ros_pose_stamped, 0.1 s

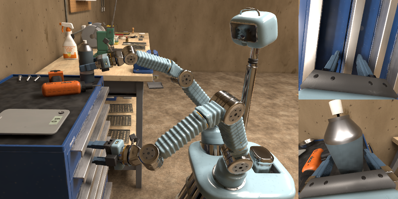R 764 -4 282, 97 16 -21, 16 -99 0, 94. L 662 390 66, 95 -30 -12, -12 0 -99, 52. Camera 480 1170 569, -2 -93 -36, -100 1 2
right_pose: {position: {x: 0.7642, y: -0.0044, z: 0.2817}, orientation: {x: -0.775, y: -0.062, z: -0.627, w: 0.050}}
right_gripper: {position: 0.0940}
left_pose: {position: {x: 0.6624, y: 0.3895, z: 0.0660}, orientation: {x: -0.453, y: 0.595, z: -0.543, w: 0.382}}
left_gripper: {position: 0.0525}

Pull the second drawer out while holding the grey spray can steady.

right_pose: {position: {x: 0.7639, y: -0.0042, z: 0.2823}, orientation: {x: -0.773, y: -0.062, z: -0.629, w: 0.051}}
left_pose: {position: {x: 0.6622, y: 0.3895, z: 0.0661}, orientation: {x: -0.453, y: 0.595, z: -0.543, w: 0.382}}
